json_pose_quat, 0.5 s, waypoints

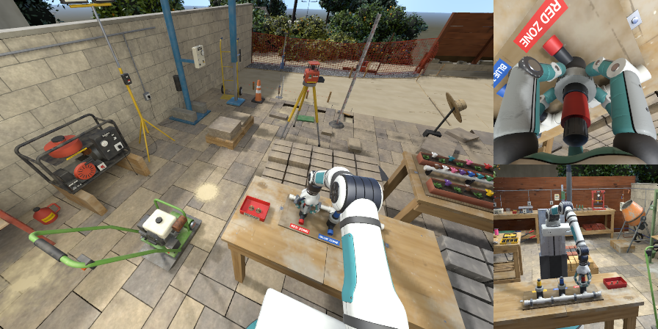R 697 135 77, 0 0 -100, 100 -7 0, 55, tips 0 -36 147, 34 -11 147, 21 29 147, -21 28 146, -34 -11 147. Base. Camera 20 220 982, 67 28 -69, 39 -92 0
{"arm": {"position": [0.697, 0.135, 0.077], "rotation": [0.000, -0.730, -0.683, -0.002], "gripper": 0.055, "thumb": [0.000, -0.036, 0.147], "index": [0.034, -0.011, 0.147], "middle": [0.021, 0.029, 0.147], "ring": [-0.021, 0.028, 0.146], "little": [-0.034, -0.011, 0.147]}, "base": [0.000, 0.000, 0.000]}

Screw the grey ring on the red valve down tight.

{"arm": {"position": [0.697, 0.135, 0.076], "rotation": [0.000, -0.888, -0.459, 0.000], "gripper": 0.035, "thumb": [0.000, 0.001, 0.125], "index": [-0.012, 0.004, 0.113], "middle": [-0.008, -0.011, 0.112], "ring": [0.007, -0.009, 0.114], "little": [0.012, 0.004, 0.114]}}
